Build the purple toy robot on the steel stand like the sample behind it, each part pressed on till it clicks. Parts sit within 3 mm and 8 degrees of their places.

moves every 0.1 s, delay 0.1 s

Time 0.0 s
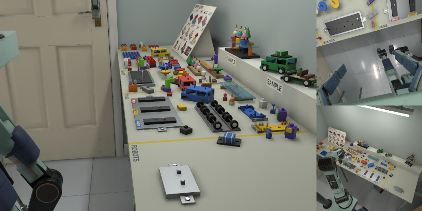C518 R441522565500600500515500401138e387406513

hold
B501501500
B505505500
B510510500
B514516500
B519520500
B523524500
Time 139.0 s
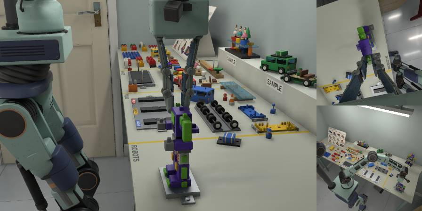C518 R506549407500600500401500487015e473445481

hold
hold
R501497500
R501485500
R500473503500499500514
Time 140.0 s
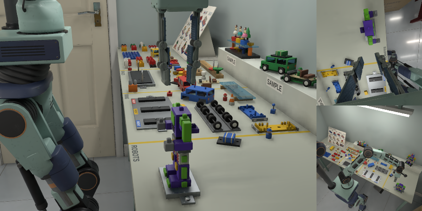C518 R507539423500600500405500470039e469434491

R505513560501467500500
R505513560501466501500
R506513561501466501500
R506513561500466500500
R506514560500466500500
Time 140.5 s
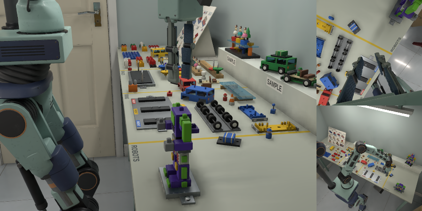C518 R510546457500600500441500419039e464423507

R505513560501466500500
R505513560501466501500
R506515562501466500500
R506517559501468500500
R504526550500475500500
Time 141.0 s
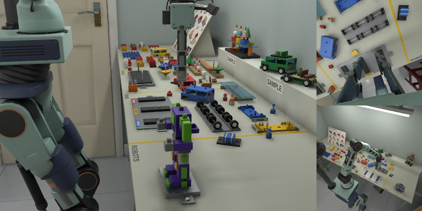C518 R512554491500600500503500400038e460419517

R503533539500483500500
R502532522501491500500
R501525508501497500500
R500513501
R500504500
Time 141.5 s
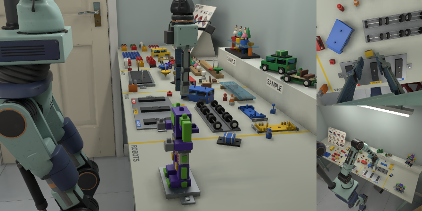C518 R513569505499600499526500403039e468425522

hold
hold
hold
R500508500
R500516499
